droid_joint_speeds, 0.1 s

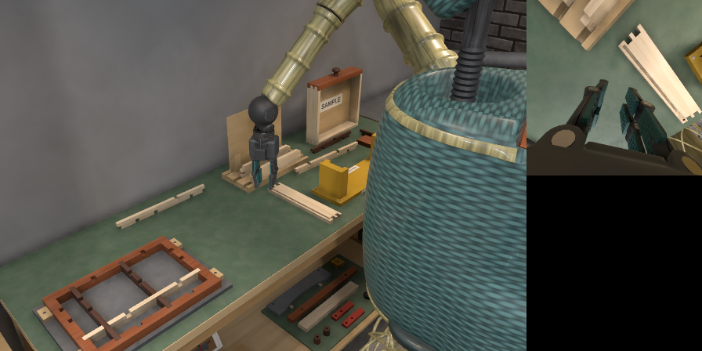R joints 132 34 24 123 -73 -42 134, 610 -231 95, -1 1 -100, -96 -27 0, 32. Torso joints 656. Base. Camera -78 879 876, 46 -73 -51, -85 -52 -2

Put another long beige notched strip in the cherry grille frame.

[0.25, 0.35, -0.35, 0.01, -0.02, -0.07, -0.06, 0.71, -0.006, 0.000, 0.000, 0.00]
